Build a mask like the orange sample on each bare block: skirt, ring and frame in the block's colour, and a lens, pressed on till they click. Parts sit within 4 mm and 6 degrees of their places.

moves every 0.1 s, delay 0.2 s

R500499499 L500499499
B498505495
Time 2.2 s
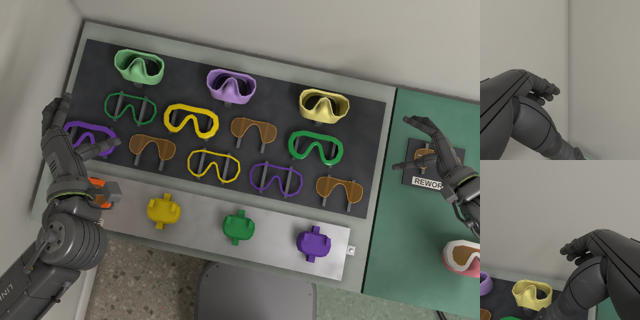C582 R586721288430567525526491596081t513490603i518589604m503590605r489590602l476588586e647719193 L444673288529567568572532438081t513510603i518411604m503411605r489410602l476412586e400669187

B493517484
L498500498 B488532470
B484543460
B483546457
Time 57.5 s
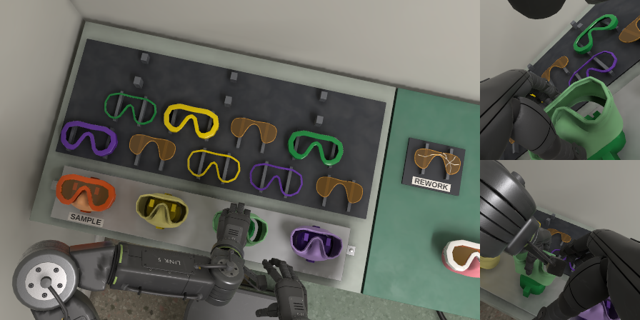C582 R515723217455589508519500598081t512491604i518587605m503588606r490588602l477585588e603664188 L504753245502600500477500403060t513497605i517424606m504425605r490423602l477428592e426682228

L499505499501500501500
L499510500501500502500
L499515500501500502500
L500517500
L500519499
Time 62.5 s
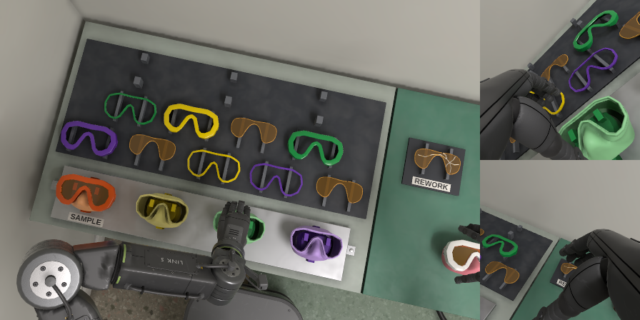C582 R608714234455589508518500598081t512491604i518587605m503588606r490588602l477585588e636698136 L503754246500600501477501403081t513509604i518413604m504413605r490412602l477414587e427683228

hold
R498499500 L499500500
R497499500 L498500500
hold
R498499499
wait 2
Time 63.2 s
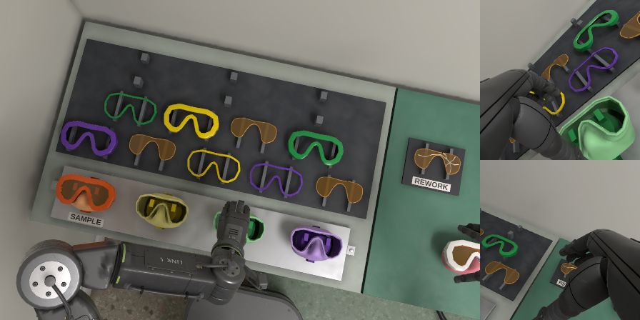C582 R608714234455589508519500598081t512491604i518587605m503588606r490588602l477585588e636698136 L503754246500600501477501403081t513509604i518413604m504413605r490412602l477414587e427683228

Li500499500m500501500
Li499499500m500513499r500507501l500501501
Lt500501500i497499500m500538487r500531496l501517505
Li496499500m501545471r501549478l504543498
Lt500501499i496499499m502535461r502545458l506552475
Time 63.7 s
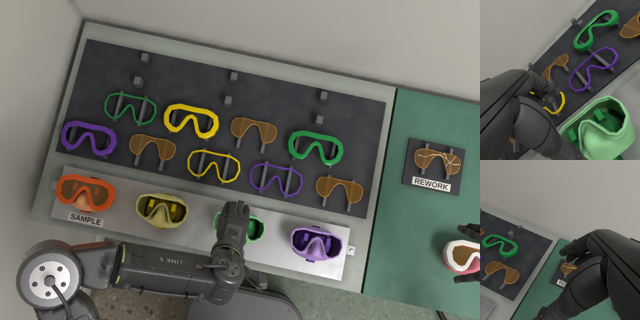C582 R608714234455589508519500598081t512491604i518587605m503588606r490588602l477585588e636698136 L503754246500600501477501403081t513509604i517412604m504416605r490413602l477414587e427683228

Lt500501500m502516470r502525461l505535460
Lr501505476l502513468
Lm500501495r500500491
Li500497499r500500496l500499496
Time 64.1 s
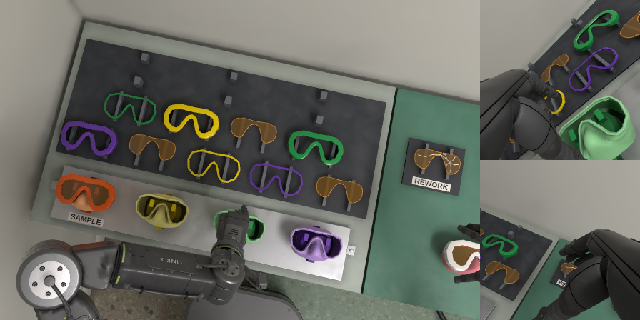C582 R608714234455589508519500598081t512491604i518587605m503588606r490588602l477585588e636698136 L503754246500600501477501403059t513510603i513413605m505462568r491466566l482468567e427683228

L500500505t500495501i500505499r500500497l500499497
L502501514t500491500i500512492r500500498
L504504528t500488495i500513490
L506506542500499500500t500487488i500511487l500500499e509505506
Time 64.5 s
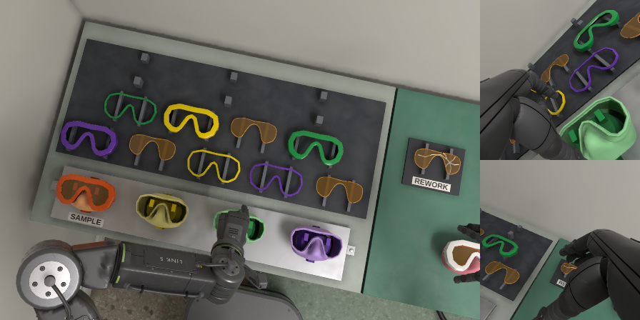C582 R608714234455589508519500598081t512491604i518587605m503588606r490588602l477585588e636698136 L503754246500600501477501403058t513510604i513414605m505463563r492466557l482467552e427683228

L507509552t500488487i501510492e512508508
L507511557t500489491i501510496e516509509
L507513558t500489496i501510499e519513510
L508515558t501490499i500505500e520514510
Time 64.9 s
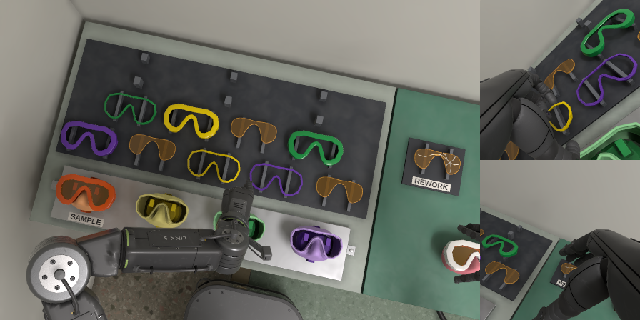C582 R608713234455589508519500598081t512491604i518587605m503588606r490588602l477585588e636698136 L505756259499600500478500402033t513493595i513432592m505463563r491466556l482467550e429684230

L508516558t501490499i500505500e525516511
L508518557t500496500i500502500m500500499e527519511
L508519556t500495498i502510496m500500498r500500498l501500499e530523511
L508521556t500503500i500502500m500500499r501500500l501500500e534525510
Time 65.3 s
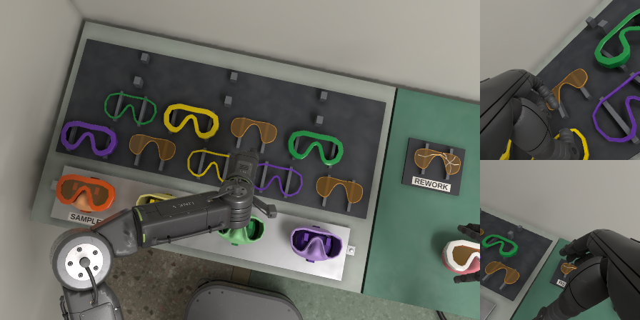C582 R608714234455589508519500598081t512491604i518587605m503588606r490588602l477585588e636698136 L509763282499600500478499402015t514480591i514441591m505463563r491466556l482467550e436689234

L507522553t501499500r500500501
L506521548t501497499i500503500r500500501
L505518540t501486495i502513494m500500498r500500498l500500498
L504514532501499499500t500499500i500501500m500500501r500500499l499500500
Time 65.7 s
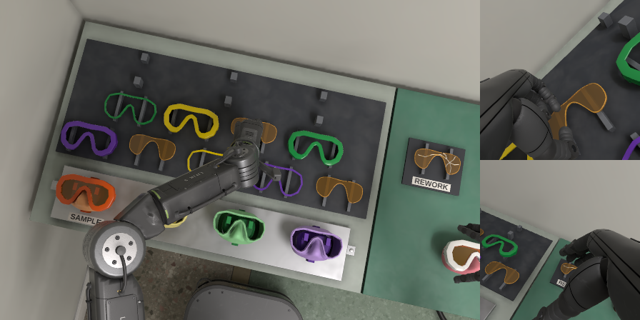C582 R608714234455589508519500598081t512491604i518587605m503588606r490588602l477585588e636698136 L512770301499600499478499402012t514479590i515445591m505463562r492466556l483467550e448697237

L502510521i499495502r500500501
L501505511r500500501l500500501
hold
hold
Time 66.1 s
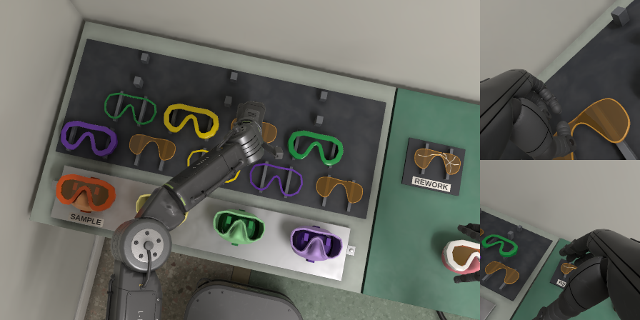C582 R608714234455589508519500598081t512491604i518587605m503588606r490588602l477585588e636698136 L514775312500600499479499402007t514475590i515447591m505463562r492466555l482467550e457706238

hold
L498507499
L497515499501501500500
L497519499
L498517499
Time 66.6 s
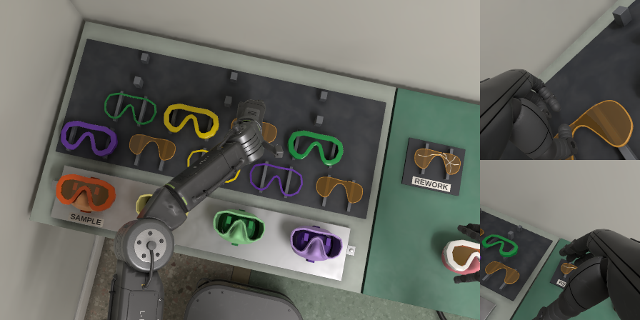C582 R608714234455589508519500598081t512491604i518587605m503588606r490588602l477585588e636698136 L514776313500600500479500402010t514477590i514445591m505463562r492466555l482467550e459707238

L499512499500500500500
L499509499
hold
hold
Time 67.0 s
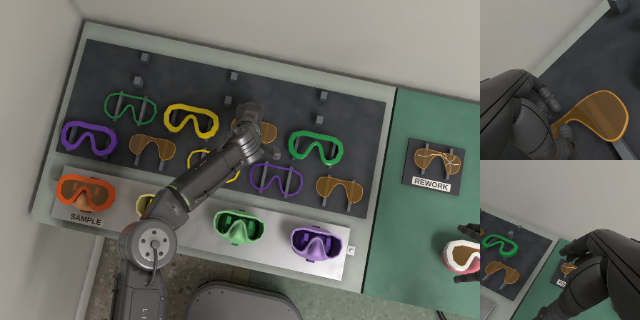C582 R608714234455589508519500598081t512491604i518587605m503588606r490588602l477585588e636698136 L513782313500600501478500402010t514477590i514445591m505463562r492466555l482467550e460711238

hold
Lt500498500i500502500
Lt500495500i500505500
hold
Li500505500
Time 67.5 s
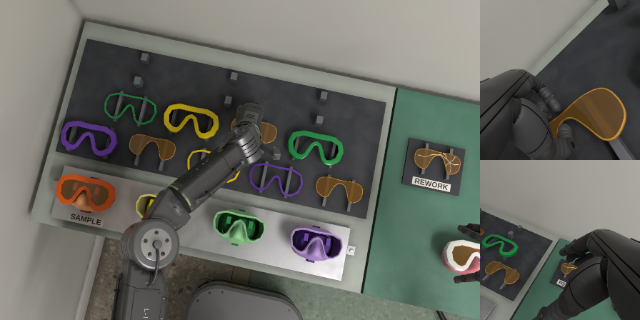C582 R608714234455589508519500598081t512491604i518587605m503588606r490588602l477585588e636698136 L513783313500600500478500402010t514477590i514445591m505463562r492466555l482467550e460712238

Li500505500
Lt500499500i500505500
Lt500499500i500505500
Lt500501500i500501499
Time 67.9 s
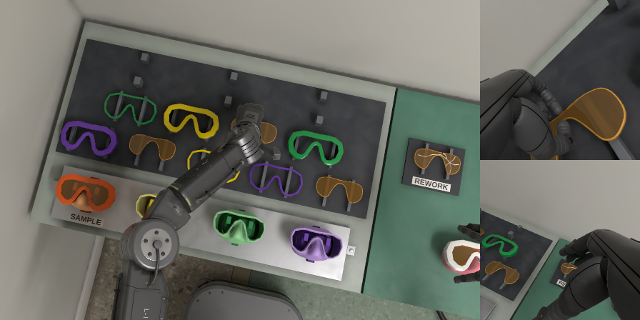C582 R608714234455589508519500598081t512491604i518587605m503588606r490588602l477585588e636698136 L513783313500600500478500402002t514472590i515451592m505463562r492466555l482467550e460712238

Lt501498499i501503498m500500499r500500499l500500499
Lt501497498i501503497m500500497r500500497l500500498
Lt501495498i501504498
L499497498m500500497l501500498
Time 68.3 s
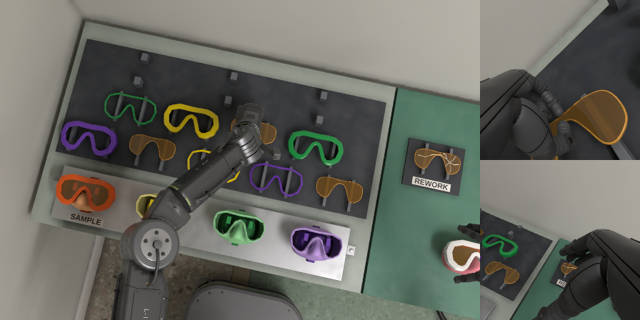C582 R608714234455589508519500598081t512491604i518587605m503588606r490588602l477585588e636698136 L513783313500600500478500402002t514472590i515453592m505463562r492466555l482467550e460712238

L500493497t500496499m500500497r500500498l501500498e501493500
L502487493
L505482487499500500500m500500498r500500498l500500498
L511478474498500500500t500498499i500503499m500500498r500499498l500499499
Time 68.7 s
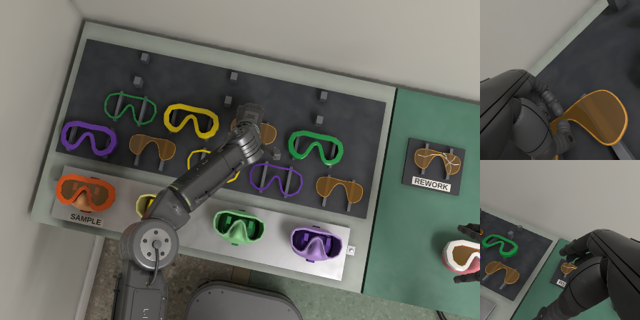C582 R608714234455589508519500598081t512491604i518587605m503588606r490588602l477585588e636698136 L513783313500600500478500402000t515471590i516453591m505463558r492466552l482467547e460711238

L517476463497500500500
L523478453496500501500t500497499l500499499
L526481448495499501500t501496498i501504498r499499499e502477499
L527483445495499501500e505477498
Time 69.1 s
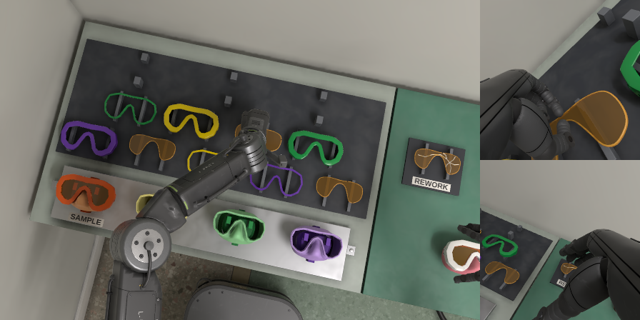C582 R608714234455589508519500598081t512491604i518587605m503588606r490588602l477585588e636698136 L516777307500600499478499402001t515471590i516453592m505463556r492466550l482467546e457704238

L527484444495499501500e508480498
L527484444495500501500e511483498
L528485444494500501500e514484497
L528487444494500501500r500500501
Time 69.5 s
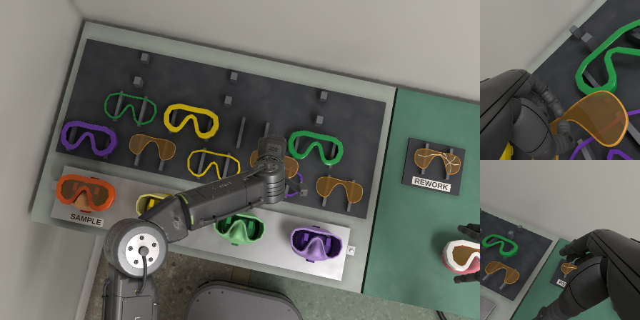C582 R608714234455589508519500598081t512491604i518587605m503588606r490588602l477585588e636698136 L525771289499600495479495402001t515472590i516453592m505463556r491465549l482466545e457696237

L528488443494499501500
L528490443495499501500
L528492444495500501500
L526493447495500501500e526493495
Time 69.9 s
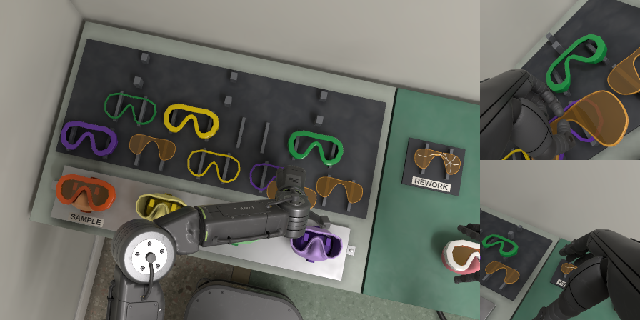C582 R608714234455589508519500598081t512491604i518587605m503588606r490588602l477585588e636698136 L535766270497599489479489403001t515472590i516453592m505463556r491465550l482466545e462691236

L523495453496500501500e526493494
L518496461496500501500
L513498471
L508499482498500500500m500500501
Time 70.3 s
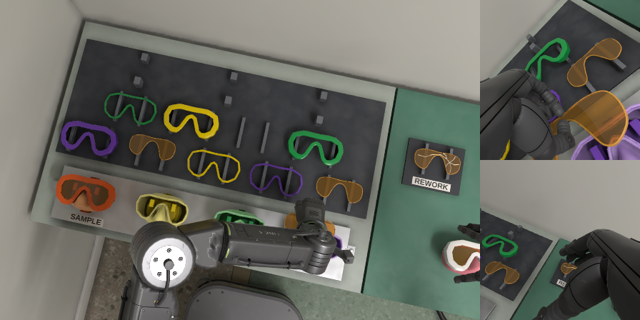C582 R608714234455589508519500598081t512491604i518587605m503588606r490588602l477585588e636698136 L546763249496599483480483403001t515472590i516453592m505463556r491465550l482466545e471688235

Li500503499m500499500r500500499
Lt500497498i500502499
hold
Lt500497499
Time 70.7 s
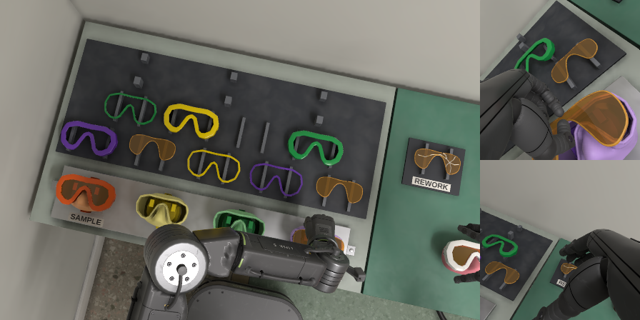C582 R608714234455589508519500598081t512491604i518587605m503588606r490588602l477585588e636698136 L549762241495598481480480404001t515472590i516453592m505463556r491465550l482466545e475688234

Lm500501501r500500501
L499505500500499501500
L499510501500499502500
L500514501500499502500
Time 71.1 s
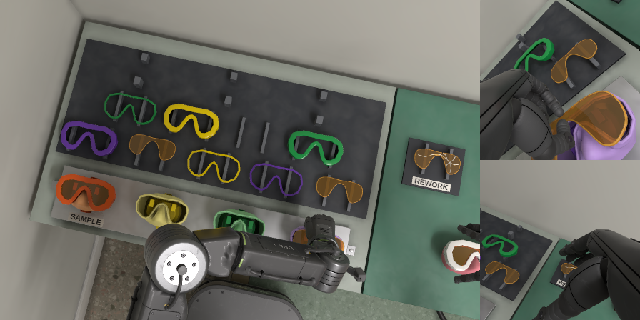C582 R608714234455589508519500598081t512491604i518587605m503588606r490588602l477585588e636698136 L550763241496598481480480404001t515471590i516453592m505463556r492465549l482466545e475688234

L500513500
L499510500
L498508499
L498506499
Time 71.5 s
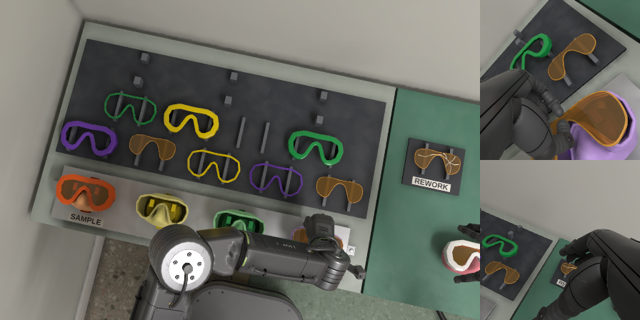C582 R608714234455589508519500598081t512491604i518587605m503588606r490588602l477585588e636698136 L550767242494598480482480404000t515471590i516453592m505463556r492465550l482466545e477690234

L499504499
hold
hold
hold
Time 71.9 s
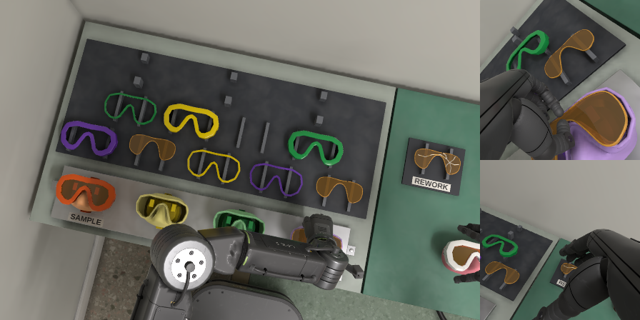C582 R608714234455589508519500598081t512491604i518587605m503588606r490588602l477585588e636698136 L550769242494598480482480404000t515471590i516453592m505463556r492465550l482466545e478692234

Lt500499499i500501499
Lt500500499i500501500
Lt500501500i500499500
L499500499t500502500i500498500
Lt500503500i500497500
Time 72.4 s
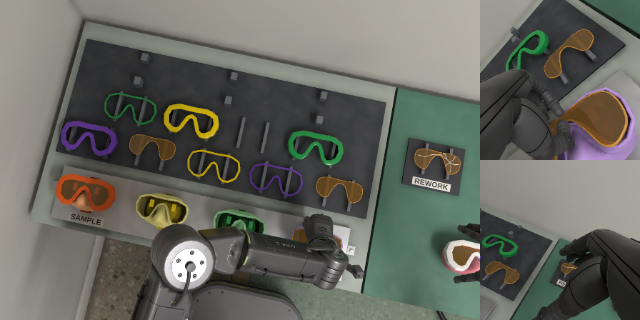C582 R608714234455589508519500598081t512491604i518587605m503588606r490588602l477585588e636698136 L550769242494598480482480404001t514471590i515453592m505463556r492465550l482466545e478692234

Lt500503500i499496500
Li499496500
Li499496500
L499496500
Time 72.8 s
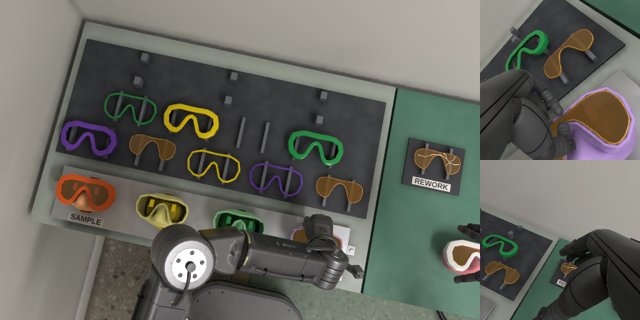C582 R608714234455589508519500598081t512491604i518587605m503588606r490588602l477585588e636698136 L550770242494598481482480404005t514474590i515451591m505463556r492465550l482466545e478692234

L499490499t500499500i500498500m500500503r500500502l500501502
L498484499502500498500m500500504r500502503l500502502
L498482498504500493500m500500504l501502503
L497484498507500488500m500500503r500501503e483489502
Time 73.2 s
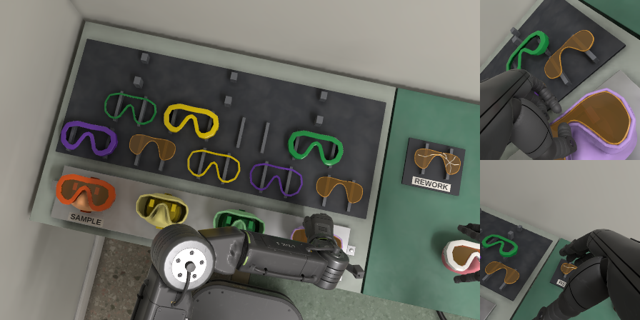C582 R608714234455589508519500598081t512491604i518587605m503588606r490588602l477585588e636698136 L550769242494598481482480404007t514475590i515447591m505464557r492465551l482466545e478691234

L496488498508501484500e479492503
L496492498509501483500l500500501
L496495498509502482500m500500501r500499501
L497496498509502482500
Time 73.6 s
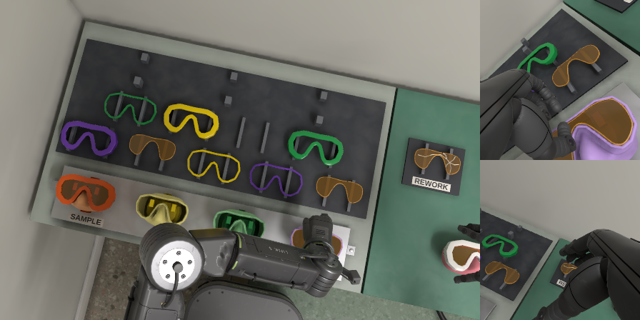C582 R608714234455589508519500598081t512491604i518587605m503588606r490588602l477585588e636698136 L550764242503599486480487403007t514474590i515446591m505464561r492467554l483468548e472688234

L497497497509502482500l500499501
L497498497509501482500
L496498497510501482500e483517504
L496500498510501482500l500500501e483521504
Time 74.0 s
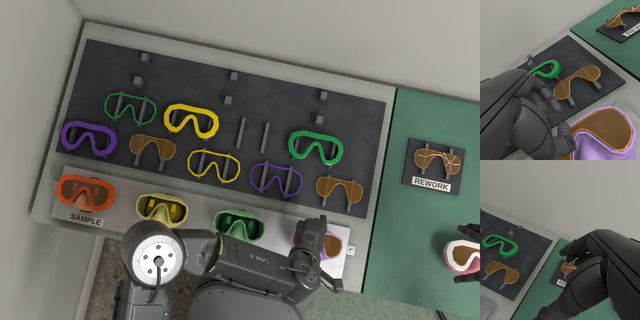C582 R608714234455589508519500598081t512491604i518587605m503588606r490588602l477585588e636698136 L550762242526596498477504403007t514474590i515446591m505464562r492466555l482468549e465690236

L497501498510502481500e484525503
L497501498507501485500
L498501498504501490500
hold
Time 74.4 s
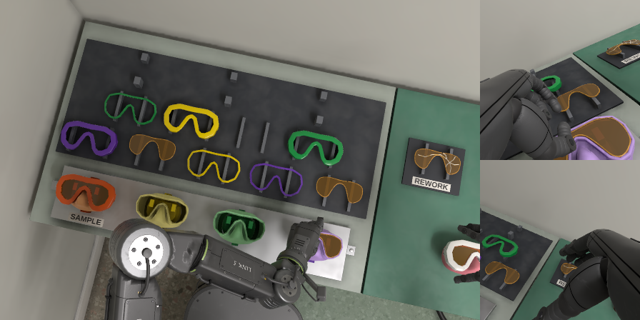C582 R608714234455589508519500598081t512491604i518587605m503588606r490588602l477585588e636698136 L549761241544590507478518404007t514474590i515446591m505464562r492466555l482467550e458697238

L499500499501500499500
hold
hold
L499499500
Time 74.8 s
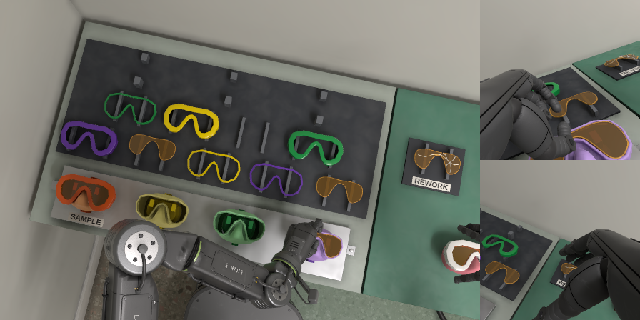C582 R608714234455589508519500598081t512491604i518587605m503588606r490588602l477585588e636698136 L549761241554583511479526406007t514474590i515446591m505464562r492466555l482467550e456700238

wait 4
Lt503499501i499498502m500500501
L499499500t520489502i499485508m499501512r500501506l500500501
Lt535475496i500458505m498476538r499494527l500500512
Lt537460485i505443493m498432538r495461545l493481534
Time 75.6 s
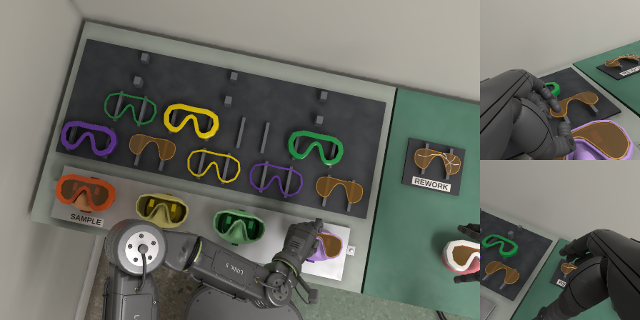C582 R608714234455589508519500598081t512491604i518587605m503588606r490588602l477585588e636698136 L549761241554584511479526406007t515474590i515446592m505464562r492466555l482467550e456700238

L499499499t521454474i507455487m499414514r494423529l486445531
Lt501459472i507473484m500432490r495422503l482433510
Lt490474482i505490491r497450485l489450492
Lt491489493i502498499m500492494l497484492
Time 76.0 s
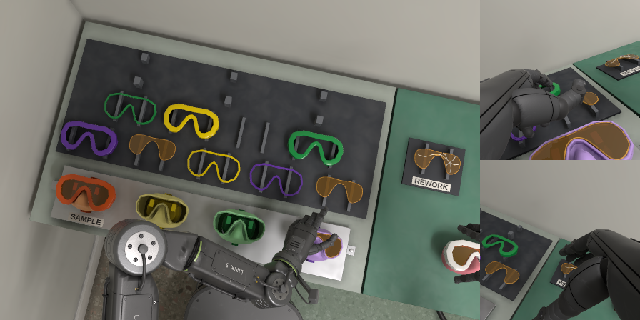C582 R608714234455589508519500598081t512491604i518587605m503588606r490588602l477585588e636698136 L549761241554584511479526406027t557439580i518391592m503407606r489433601l477451584e456700238

Lt496503503i496518515m500516509r500503502l500497497
Lt495518510i492546524m500557512r502536514l502514507
Lt487530511i493567519m501581486r504573499l509547505
Lt477538503i497558507m502567464r505573468l514562482
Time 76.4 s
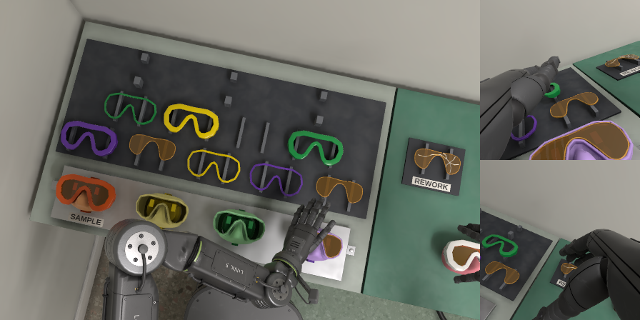C582 R608714234455589508519500598081t512491604i518587605m503588606r490588602l477585588e636698136 L549761241554584511479526406022t549414563i522382585m503377591r486383587l466404578e456700238

Lt477533496i500534499m502533463r505546459l512548469
Lt483522496l508519468
Li500504499m500502494l503502484
Lt497503499m500500495r500501494
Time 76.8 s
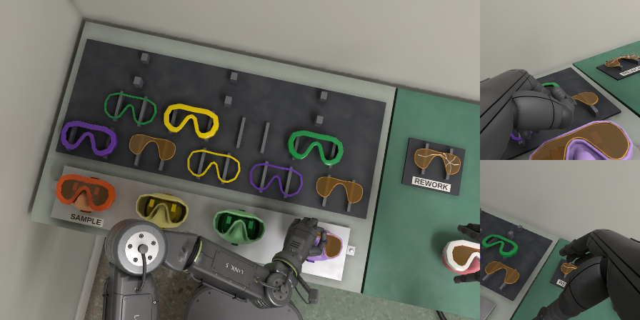C582 R608714234455589508519500598081t512491604i518587605m503588606r490588602l477585588e636698136 L549761241554584511479526406000t532446573i514449607m505460576r491461577l476460575e456700238

L499502499t498502498i500505499r500500495l500500498
L499508499
L500513499
L500515499
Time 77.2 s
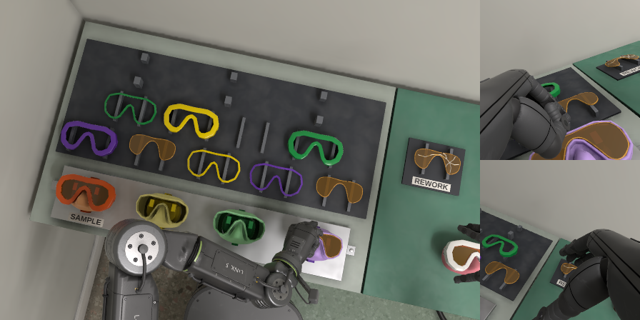C582 R608714234455589508519500598081t512491604i518587605m503588606r490588602l477585588e636698136 L549761241554584511479526406000t519462569i514457605m505463563r492467557l481467551e456700238

L499513499
L499512499e502508500
L499510499e503506500
L499509499e502506500
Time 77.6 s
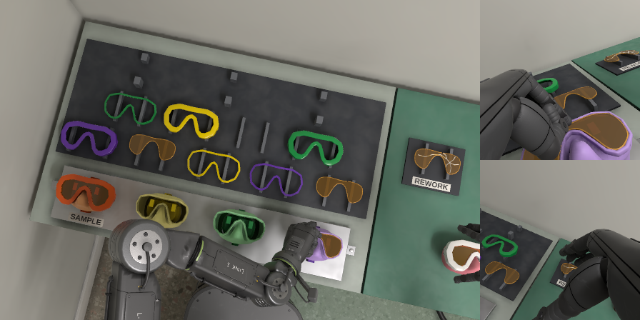C582 R608714234455589508519500598081t512491604i518587605m503588606r490588602l477585588e636698136 L550766241554584511479526406000t518463567i515461604m505463562r492466555l481467551e457704238

L499512499e502508500
L499514500i500498501e502508500
L499515500i500499500e503507500
hold
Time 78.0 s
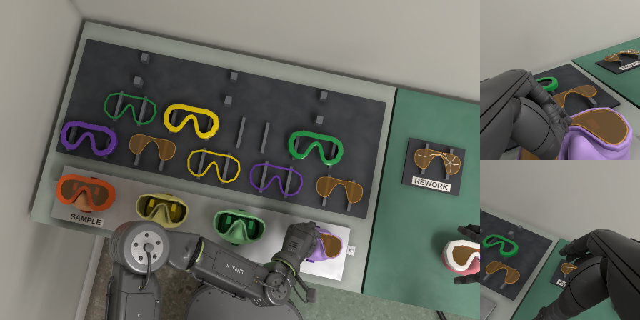C582 R608713233455589508519500598081t512491604i518587605m503588606r490588602l477585588e636698136 L550767241554583512480527406000t518463567i515461604m505463562r492466555l481467551e457706238

Li499498501
Li499500500
hold
hold
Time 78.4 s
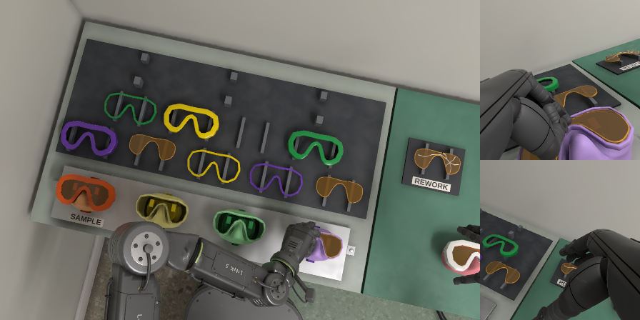C582 R608713233455589508519500598081t512491604i518587605m503588606r490588602l477585588e636698137 L549768241555583512480528406000t518463567i515460604m505463562r492466555l481467551e457706238

L500503500i499499500
L500491500
L500473500e498480499
L499459499e496470498
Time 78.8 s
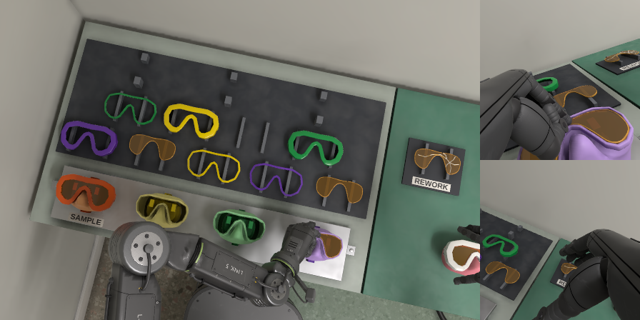C582 R608713233455589508519500598081t512491604i518587605m503588606r490588602l477585588e636698136 L549767241555583512480527406000t518463567i515460604m505463562r492466555l481467551e457705238

L498464497e497472498
L498480497e497486499
Le498496500
hold
